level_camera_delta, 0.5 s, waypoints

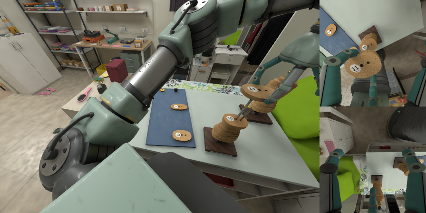R 568 111 -11, 0 100 0, -73 0 68, 142, tips 0 -82 147, 71 41 147, -71 41 147. L 338 199 260, -3 100 1, 98 3 -21, 123, tips 0 112 126, 42 -22 147, -43 -23 147. Base. Head 43 45. Camera 542, 0 71 71, 100 0 0

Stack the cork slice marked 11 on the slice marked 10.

R500500500500500500500 L500520500500500500485t500500500i475503496m525503496
